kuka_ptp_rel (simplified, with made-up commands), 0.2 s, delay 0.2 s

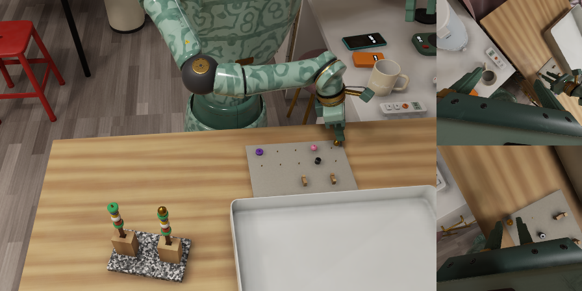R joints 79 -4 -84 78 85 -86 -136, 489 154 64, 18 32 -93, 89 -46 1, 30. L joints -24 71 72 140 139 -129 -75, 338 413 280, 43 -3 -90, 38 -90 22, 110. Torso joints 266. Base. Camera 1078 -372 874, -61 19 -77, 30 95 0

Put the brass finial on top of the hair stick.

R: PTP_REL {A1 0.07, A2 -0.25, A3 0.00, A4 -0.50, A5 0.39, A6 -0.20, A7 -0.34}
L: PTP_REL {A1 0.00, A2 0.08, A3 -0.04, A4 0.01, A5 -0.04, A6 0.06, A7 0.04}
